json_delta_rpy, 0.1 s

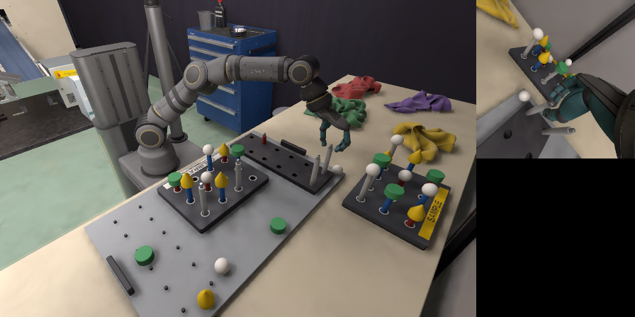R 581 273 128, -1 0 -100, 98 18 -1, 24, tips 13 22 104, 20 58 105, 6 58 105. Base. Camera 799 -297 514, -57 55 -61, 70 71 -1

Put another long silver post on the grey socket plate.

{"arm": {"position": {"x": 0.0, "y": 0.1, "z": -4.1}, "grip": 0.20, "thumb": {"thumb_x": 0.0, "thumb_y": 3.5, "thumb_z": -0.2}, "index": {"index_x": 0.0, "index_y": -4.4, "index_z": 0.0}, "middle": {"middle_x": -0.2, "middle_y": -4.0, "middle_z": -0.2}}}
